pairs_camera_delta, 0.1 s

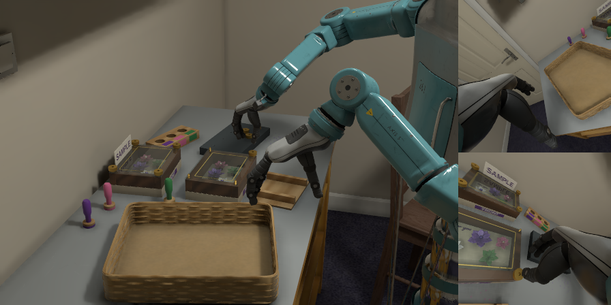R 53 -46 1637, 1 91 42, -69 -30 66, 35, tips 15 22 124, 23 72 125, 6 72 125. L 102 74 1009, 1 91 42, 100 -4 7, 96, tips 15 12 123, 21 -106 124, 4 -106 125. Base. Camera 1547, -1 -91 -42

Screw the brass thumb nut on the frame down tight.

R: position x=+0 y=-3 z=-1 rotation rx=+0.0 ry=-6.4 rz=-2.9 grip=+1 thumb thumb_x=+0 thumb_y=+0 thumb_z=+0 index index_x=+0 index_y=+0 index_z=+0 middle middle_x=+0 middle_y=+0 middle_z=+0 | L: position x=+0 y=+0 z=+0 | base forward=+0 left=+0 turn_left=+0.0
